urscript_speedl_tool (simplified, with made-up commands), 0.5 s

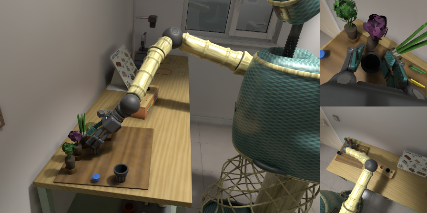R -248 636 854, -68 71 -17, -24 0 97, 57. Base. Camera 735, 4 47 88, 100 -8 0

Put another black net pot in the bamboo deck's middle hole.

speedl(in_tool([-0.017, 0.191, -0.157, -0.19, -0.01, 0.19]), a=5)
rq_move(128)
set_base([0.000, 0.000, 0.000])
